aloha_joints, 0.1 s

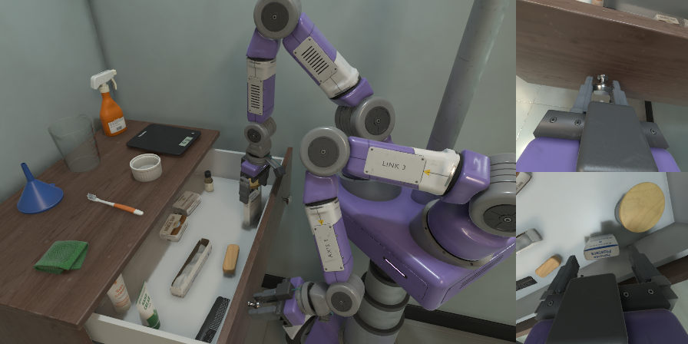R joints 11 28 -36 142 18 -6 4, 236 -376 130, 5 -11 -99, -90 -44 0, 94. L joints -54 96 -39 125 -11 -84 26, 407 -59 61, 60 -60 -53, -71 -71 -1, 34. Torso joints 301. Camera 638 353 792, -41 -71 -58, -86 50 -1
[-0.945, 1.683, -0.680, 2.184, -0.186, -1.461, 0.451, 0.36, 0.194, 0.480, -0.633, 2.480, 0.310, -0.098, 0.066, 1.00, 0.301]

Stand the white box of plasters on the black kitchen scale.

[-0.944, 1.683, -0.679, 2.181, -0.190, -1.457, 0.453, 0.00, 0.323, 0.548, -0.511, 2.456, 0.284, -0.174, 0.091, 1.00, 0.301]
